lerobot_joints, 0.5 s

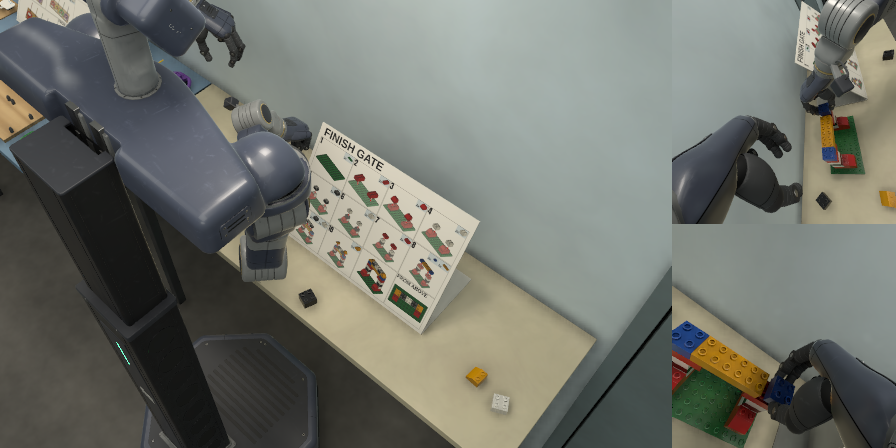R joints -66 22 16 84 -33 -80 46, 415 116 131, 0 0 -100, 100 3 0, 26, tips 16 26 124, 24 66 125, 6 66 125, -10 43 56, -22 42 51. L joints 76 54 -55 101 86 -101 -46, 406 319 311, 0 0 -100, -50 87 0, 42, tips 15 -18 125, 24 -75 125, 6 -75 125, -10 -41 66, -21 -39 59. Torso joints 684. Base. Camera -324 -727 1328, 44 41 -80, 68 -73 -1
{"right_j1.pos": -66.0, "right_j2.pos": 22.3, "right_j3.pos": 15.9, "right_j4.pos": 84.0, "right_j5.pos": -33.0, "right_j6.pos": -79.5, "right_j7.pos": 46.4, "right_grip.pos": 27, "right_thumb_x.pos": 15.5, "right_thumb_y.pos": 25.7, "right_thumb_z.pos": 124.2, "right_index_x.pos": 23.7, "right_index_y.pos": 65.9, "right_index_z.pos": 125.3, "right_middle_x.pos": 5.8, "right_middle_y.pos": 66.5, "right_middle_z.pos": 125.0, "right_ring_x.pos": -9.9, "right_ring_y.pos": 42.6, "right_ring_z.pos": 56.0, "right_little_x.pos": -21.7, "right_little_y.pos": 41.8, "right_little_z.pos": 50.8, "left_j1.pos": 76.4, "left_j2.pos": 54.3, "left_j3.pos": -54.9, "left_j4.pos": 100.7, "left_j5.pos": 85.5, "left_j6.pos": -101.4, "left_j7.pos": -46.3, "left_grip.pos": 43, "left_thumb_x.pos": 15.5, "left_thumb_y.pos": -18.4, "left_thumb_z.pos": 124.8, "left_index_x.pos": 24.1, "left_index_y.pos": -75.4, "left_index_z.pos": 125.4, "left_middle_x.pos": 6.3, "left_middle_y.pos": -74.9, "left_middle_z.pos": 125.4, "left_ring_x.pos": -10.0, "left_ring_y.pos": -40.6, "left_ring_z.pos": 65.8, "left_little_x.pos": -21.4, "left_little_y.pos": -38.7, "left_little_z.pos": 59.1, "t1.pos": 683.7, "forward.pos": 0.0, "left.pos": 0.0, "turn_left.pos": 0.0}

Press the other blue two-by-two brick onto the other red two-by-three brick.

{"right_j1.pos": -66.3, "right_j2.pos": 22.6, "right_j3.pos": 15.5, "right_j4.pos": 81.5, "right_j5.pos": -34.2, "right_j6.pos": -77.9, "right_j7.pos": 48.9, "right_grip.pos": 11, "right_thumb_x.pos": 19.2, "right_thumb_y.pos": 57.8, "right_thumb_z.pos": 112.1, "right_index_x.pos": 21.6, "right_index_y.pos": 49.4, "right_index_z.pos": 119.1, "right_middle_x.pos": 5.3, "right_middle_y.pos": 51.7, "right_middle_z.pos": 118.9, "right_ring_x.pos": -10.0, "right_ring_y.pos": 42.8, "right_ring_z.pos": 55.9, "right_little_x.pos": -21.3, "right_little_y.pos": 41.8, "right_little_z.pos": 50.7, "left_j1.pos": 76.3, "left_j2.pos": 54.3, "left_j3.pos": -54.9, "left_j4.pos": 100.7, "left_j5.pos": 85.5, "left_j6.pos": -101.4, "left_j7.pos": -46.2, "left_grip.pos": 44, "left_thumb_x.pos": 15.4, "left_thumb_y.pos": -18.5, "left_thumb_z.pos": 124.8, "left_index_x.pos": 24.0, "left_index_y.pos": -75.7, "left_index_z.pos": 125.4, "left_middle_x.pos": 6.2, "left_middle_y.pos": -75.5, "left_middle_z.pos": 125.4, "left_ring_x.pos": -10.1, "left_ring_y.pos": -40.3, "left_ring_z.pos": 65.1, "left_little_x.pos": -20.6, "left_little_y.pos": -38.8, "left_little_z.pos": 59.0, "t1.pos": 683.7, "forward.pos": 0.1, "left.pos": 0.0, "turn_left.pos": 0.0}
